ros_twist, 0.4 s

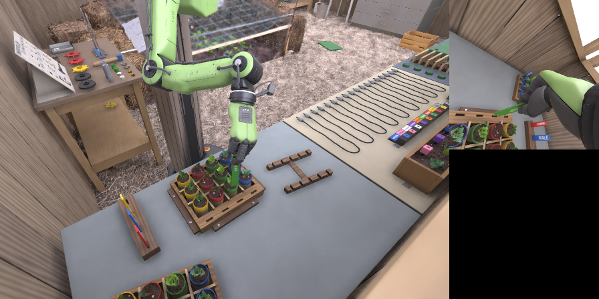R 473 -521 1055, -20 -21 -96, 56 -83 7, 0, tips 14 38 125, 23 51 126, 6 55 125, -10 43 56. Base. Camera 631 -905 1485, -32 64 -69, 90 44 -2

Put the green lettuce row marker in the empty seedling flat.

twist: {linear: {x: 0.026, y: 0.012, z: -0.130}, angular: {x: 0.00, y: 0.01, z: 0.42}}
gripper: {position: 0.000}
thumb: {thumb_x: 0.000, thumb_y: 0.000, thumb_z: 0.000}
index: {index_x: 0.000, index_y: 0.000, index_z: 0.000}
middle: {middle_x: 0.000, middle_y: 0.000, middle_z: 0.000}
ring: {ring_x: 0.000, ring_y: 0.000, ring_z: 0.000}
cmd_vel: {linear: {x: 0.000, y: 0.000}, angular: {z: 0.000}}
